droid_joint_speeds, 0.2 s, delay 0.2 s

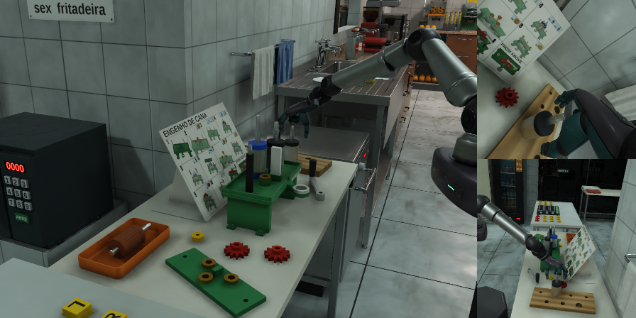R joints 78 67 35 61 -14 21 -44, 472 -592 886, 3 -18 -98, 93 -35 10, 81, tips 15 -1 124, 24 95 125, 6 95 126, -10 40 66, -22 39 59. Torso joints 692. Base. Camera 613 1075 1380, 4 -94 -34, -100 -5 1

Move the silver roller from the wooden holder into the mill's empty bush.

[0.00, 0.03, 0.00, -0.01, 0.00, -0.02, -0.01, 0.23, -0.001, 0.030, 0.000, 0.000, -0.026, 0.000, 0.000, -0.026, 0.000, 0.000, 0.000, 0.000, 0.000, 0.000, 0.000, 0.000, 0.000, 0.000, 0.00]
